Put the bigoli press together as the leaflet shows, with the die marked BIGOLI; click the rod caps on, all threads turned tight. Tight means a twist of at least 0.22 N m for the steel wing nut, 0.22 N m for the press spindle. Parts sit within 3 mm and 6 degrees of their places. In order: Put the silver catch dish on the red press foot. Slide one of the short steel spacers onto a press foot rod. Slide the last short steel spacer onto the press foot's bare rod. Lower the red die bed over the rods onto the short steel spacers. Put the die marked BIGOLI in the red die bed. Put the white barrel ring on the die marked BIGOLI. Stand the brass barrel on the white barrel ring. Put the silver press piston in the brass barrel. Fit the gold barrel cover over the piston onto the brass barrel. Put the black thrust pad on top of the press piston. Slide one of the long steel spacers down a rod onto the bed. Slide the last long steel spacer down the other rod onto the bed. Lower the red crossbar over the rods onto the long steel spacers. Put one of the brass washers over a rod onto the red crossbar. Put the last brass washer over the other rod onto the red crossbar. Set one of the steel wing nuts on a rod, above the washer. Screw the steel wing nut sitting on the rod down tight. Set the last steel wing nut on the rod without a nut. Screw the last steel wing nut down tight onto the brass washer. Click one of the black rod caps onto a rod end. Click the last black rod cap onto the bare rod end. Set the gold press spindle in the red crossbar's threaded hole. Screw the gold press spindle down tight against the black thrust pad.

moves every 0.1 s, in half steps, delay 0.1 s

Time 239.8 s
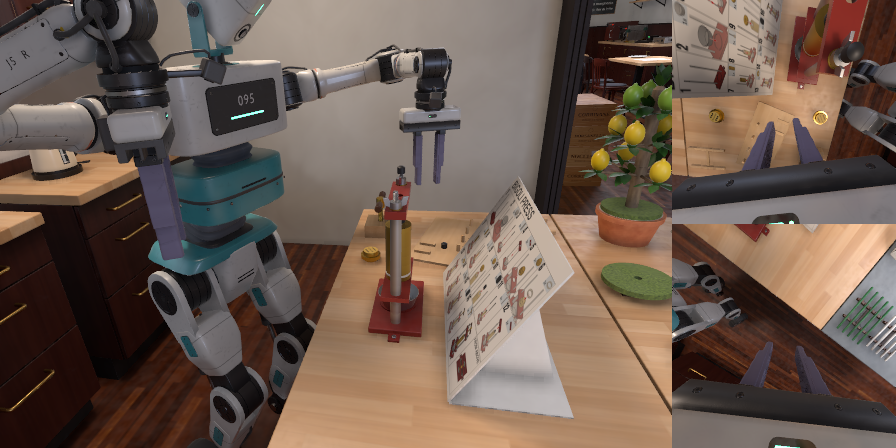C524 R448557368500600500528500404042e378516374 L553585492500600500401500487034e539519565

L537598549500448500500
L537598549500448500500
L535598548501448498500e491528527
L537596547501448498500
L535592547500448500500
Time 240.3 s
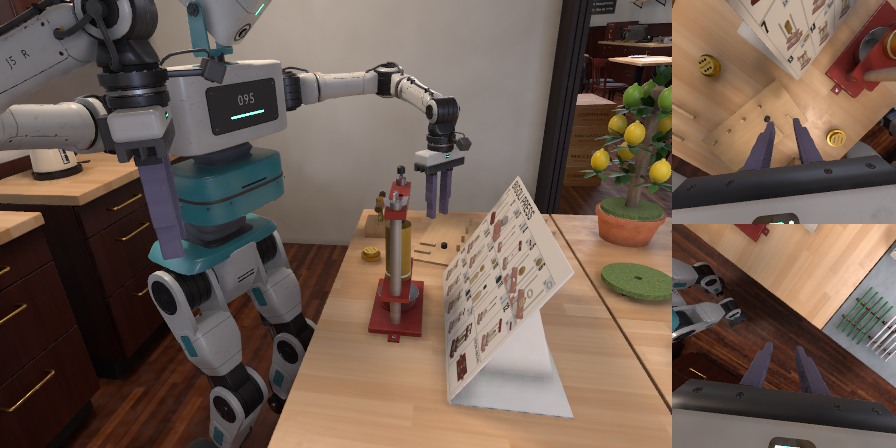C524 R448557368500600500528500404042e378516374 L563612506500600500420500440034e538530574

L530582541498454499500
L526568534499462498500
L521548524501474498500
L512530516501484498500
L504514507500492500500
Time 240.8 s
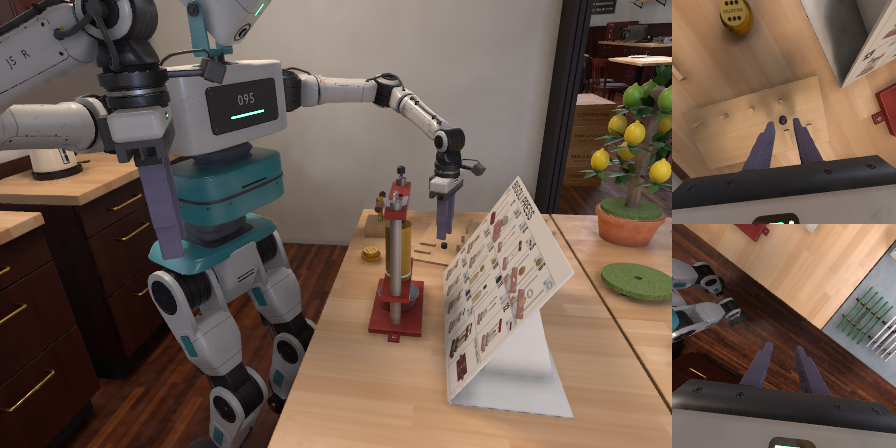C524 R448557368500600500528500404042e378516374 L570630515500600500446500416034e536537577

L501504502
hold
hold
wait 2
L499516498
L499532496
